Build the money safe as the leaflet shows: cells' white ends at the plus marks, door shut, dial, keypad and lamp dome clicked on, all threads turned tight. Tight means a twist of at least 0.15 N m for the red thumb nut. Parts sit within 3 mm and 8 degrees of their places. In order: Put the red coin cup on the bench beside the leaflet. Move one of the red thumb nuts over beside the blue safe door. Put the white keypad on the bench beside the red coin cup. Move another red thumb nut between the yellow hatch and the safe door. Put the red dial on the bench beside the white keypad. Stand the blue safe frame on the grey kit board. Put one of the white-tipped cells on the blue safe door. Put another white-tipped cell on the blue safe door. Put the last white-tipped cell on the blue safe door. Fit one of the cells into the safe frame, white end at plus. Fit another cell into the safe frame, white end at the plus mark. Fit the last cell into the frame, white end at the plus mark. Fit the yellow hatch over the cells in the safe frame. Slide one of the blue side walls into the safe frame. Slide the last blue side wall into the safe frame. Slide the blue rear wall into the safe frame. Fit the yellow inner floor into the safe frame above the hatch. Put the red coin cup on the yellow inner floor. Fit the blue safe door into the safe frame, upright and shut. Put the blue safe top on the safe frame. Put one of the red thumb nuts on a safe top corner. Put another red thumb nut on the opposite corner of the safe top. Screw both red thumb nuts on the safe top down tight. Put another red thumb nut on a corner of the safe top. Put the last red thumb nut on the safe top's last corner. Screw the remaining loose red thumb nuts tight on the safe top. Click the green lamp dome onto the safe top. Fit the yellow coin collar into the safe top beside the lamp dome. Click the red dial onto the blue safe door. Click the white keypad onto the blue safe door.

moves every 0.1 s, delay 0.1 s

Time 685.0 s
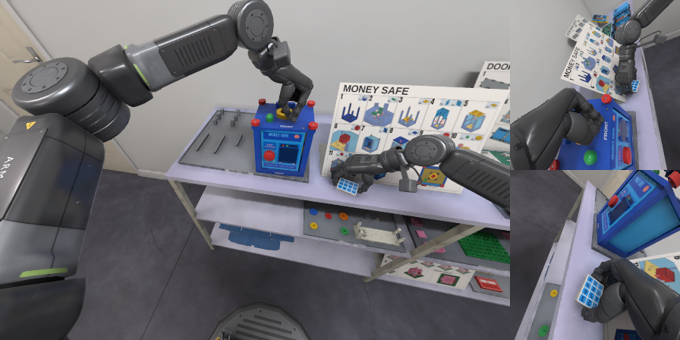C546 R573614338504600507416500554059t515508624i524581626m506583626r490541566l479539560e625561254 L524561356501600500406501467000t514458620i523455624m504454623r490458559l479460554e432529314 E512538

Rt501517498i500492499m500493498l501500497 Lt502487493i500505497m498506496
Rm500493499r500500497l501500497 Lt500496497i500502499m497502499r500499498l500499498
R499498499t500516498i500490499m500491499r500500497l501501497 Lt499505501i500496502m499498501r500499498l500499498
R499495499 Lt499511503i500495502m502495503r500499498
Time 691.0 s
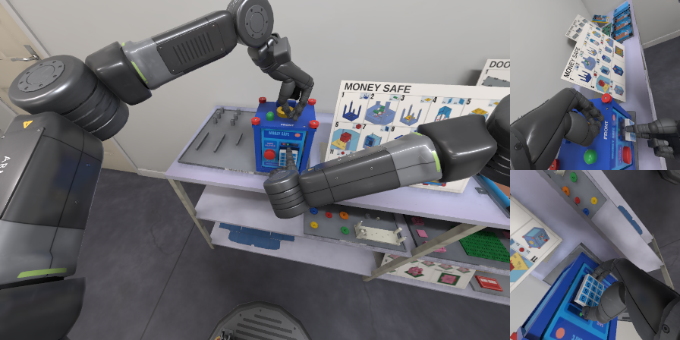C547 R523592345512500599502600500055t514511624i525581626m507581625r490543556l478542551e580531289 L524560356502600500406502467000t515458619i524453624m506453624r490458559l478459553e433528314 E512538

R501499501t502517498 Lt502483492i497508497m497509495
R501498501 Lt501492496i501506498m497504498r500499498l500499498
R501498502 Lt500500499i504503500m497500500r500499498l500499498
Lt499509502i502497501m498496502r500499498
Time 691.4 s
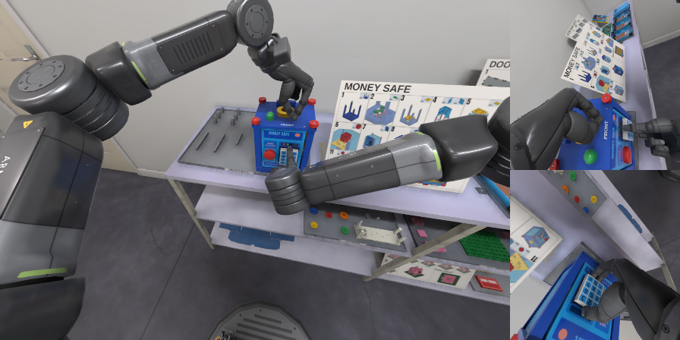C547 R523592346512500599501600500055t515511624i525581626m507581625r490543556l478542551e580531289 L524560356502600500406502467000t516456619i523451625m507453624r490457557l478458551e433528314 E512538

R500499501 Lr500500499l501500500
R500499501 Lt499507502r500501502l501501502
R501499501 Lt501494499i499503499m500504498r500502504l501502503
Lt503477491i496512495m500512493l501502503
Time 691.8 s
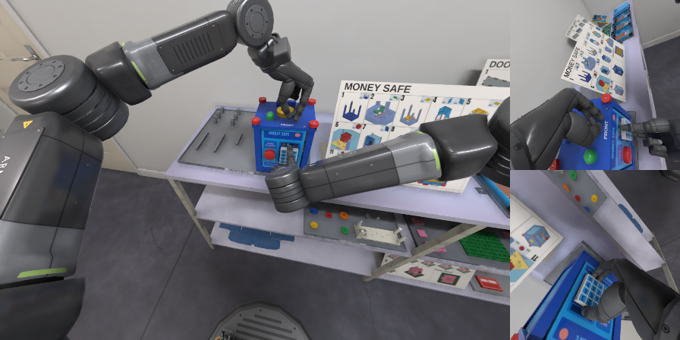C547 R523592347512500599501600500055t515511624i525581626m507581625r490543556l478542551e580531289 L524560356502600500406502467000t514464621i525449626m505449626r490457556l478458551e433528314 E512538

R501499500 Lt505466482i494518490m499518488r500500501l500501501
Lt504475487i495514493m499512492r500499498l500499498
Lt502485493i497509496m500507496l500499498
Lt500494497i500506498m499503499r500499497l500499498
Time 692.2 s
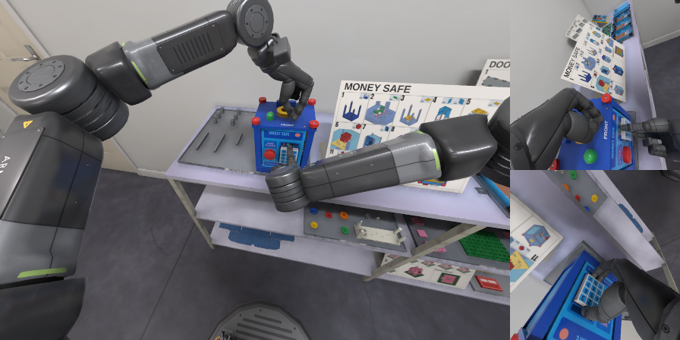C547 R523592348512500599501600500055t515511624i525581626m507581625r490543556l478542551e580531289 L524560356502600500406502467000t516454619i523452625m506455622r490458558l478459553e433528314 E512538

Lt498501500i501502500m498499501l500499498
Lt498510502i500497501m498495503r499499498
Rt501516498i499492499 Lt498510502r499500500l501500500
Rt501508500i499496500m499496500 Lr500501502l501501502
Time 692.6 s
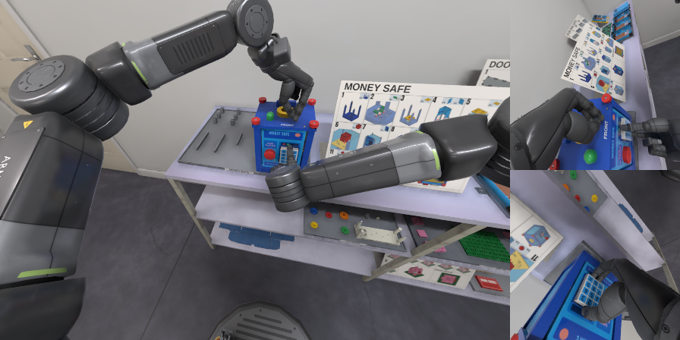C547 R523592348512500599501600500055t515511624i525581626m507581625r490543556l478542551e580531289 L524560356502600500406502467000t516457619i525450626m505454624r490457555l478458550e433528314 E512538

Rt500499500i500501500m500501500 Lt500495499i499504499m500503498r500501504l501501504
R500499500 Lt503478492i496512495m500511493r500501503
Rt500499500i501502500m500502500 Lt505466482i494518490m499517488r500500501l500500501
Rt500498500i500502500m500502500 Lt504474487i495513493m499512492r500499497l500499498
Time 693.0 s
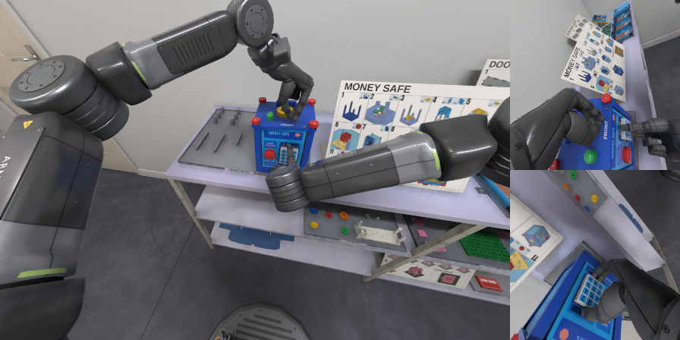C547 R523592348512500599501600500058t515509624i524582626m507582625r490543556l478542551e580531289 L524560356502600500406502467000t515458620i524452625m504453624r490458559l479459553e433528314 E512538

Rt500497500i500503500m500503500 Lt502486493i497509496m500507496r500499497
Ri500504500 Lt500494497i499506498m499503499l500499498
Rt500499500 Lt498502500i500502500m497499501r500499498l500499498
Lt497510502i500498501m498495503r500499498
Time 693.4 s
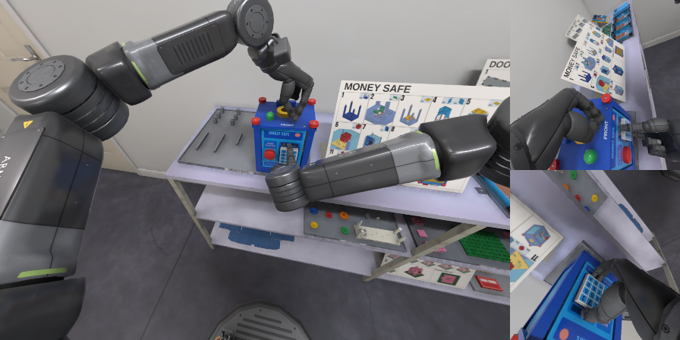C547 R523592348512500599501600500064t515507624i525585626m507585625r490543556l478542551e580531289 L524560356502600500406502467000t517454619i525451625m507455623r490457556l478458551e433528314 E512538

Ri500501500 Lt498510502i500498501r500499500l500501500
Lr500501502l501502502
Lt500496499i499504499m500502499r500502504l501502504
Ri500499500 Lt503478492i496511495m500511493
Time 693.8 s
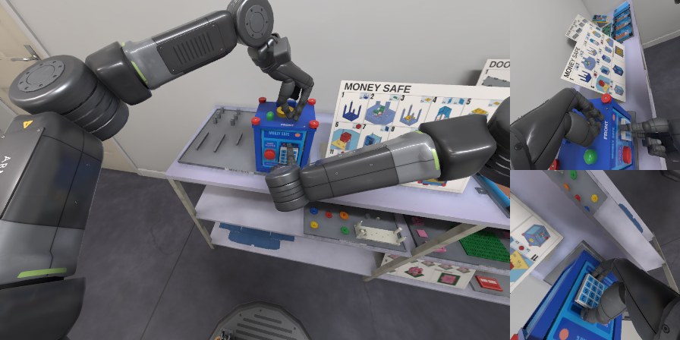C547 R523592348512500599501600500065t515506624i525587626m507585625r490543556l478542551e580531289 L524560356502600500406502467000t514463621i525449626m505450626r490457556l478458551e433528314 E512538

Lt505466482i494518490m498517488r500500501l500500501
Lt504474487i496513493m499513491r500499498l500499498
Rt500498500i500503500m500504500r500499502l500499501 Lt502484492i498509496m499509495
Rr500497503l501498505 Lt501492496i501506498m498504498r500499498l500499498
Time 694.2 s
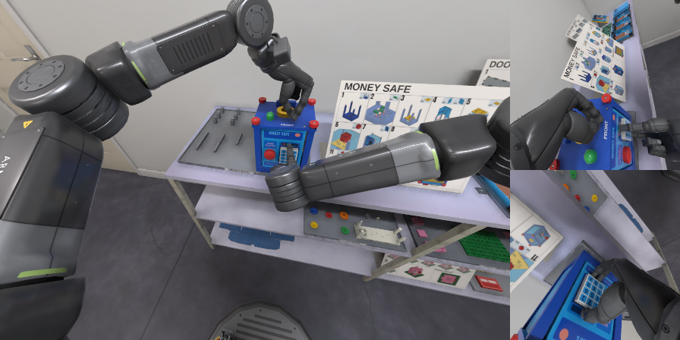C547 R523592348512500599501600500065t515506624i525586626m507585625r490543556l478542551e580531289 L524560356502600500406502467000t515455619i522452625m506454623r490458558l478459553e432528314 E512538

Ri499502500m500503500r500498506l500499504 Lt499500499i502502499m497500500r499499498l500499498
Rr500499504l501498504 Lt498509502i500496501m498496502r499499498
R500499497l501499504 Lm500496502r500500499l501500500
R499499490r500500502l501499504 Lr500501502l501501502
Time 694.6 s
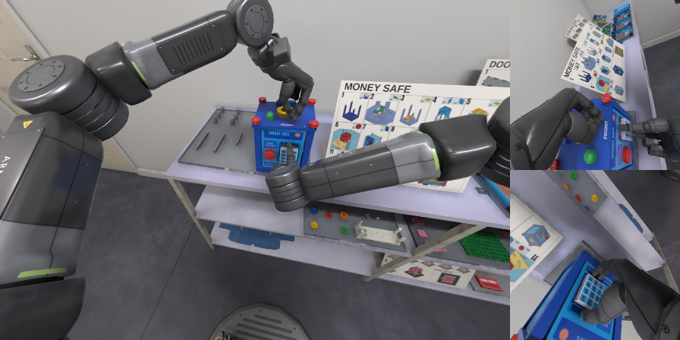C547 R523592348512500599501600500069t515505624i524589626m507589625r490540561l478540555e580531289 L524560356502600500406502467000t515457619i524451625m504452624r490457555l478458550e433528314 E512538

R498498484500501500500t500503500i500498500m500497500r500500505l500500503 Lt500495498i499504499m500503498r500502504l501502504
R498498485501503500500t500504500i500499500m500498500r500500504 Lt503478491i496512495m500511493
R497498490501505500500t501509500i500497500m500496499r500501500l500501499 Lt505466483i494518491m499517489r500500501l500500501
R497498494500505499500t500501500i500501500m500499500r500500501l501500501 Lt504475487i496513493m500513492r500499498l500499498
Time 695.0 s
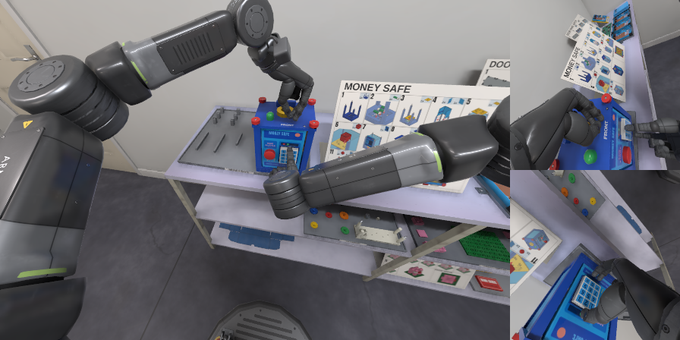C547 R523592344514500599501600500066t515507624i524588626m507587625r490540565l478539559e579531289 L524560356502600500406502467000t515458619i524452625m504453623r490458559l478460553e432528314 E512538

R498498497500505499500t500504500i500497500m500497500r500499500l501500500 Lt502486494i497509496m501507496
R499498498t500499500m500499501r500500501l500500501 Lt501495497i500507497m499503498r500499498l500499498
Rt500504500i500498500m500498500 Lt499502500i503504499m498499501r500499498l500499498
Rt500498500i500499500m499500500 Lt498511502i501498501m499495503r500499498
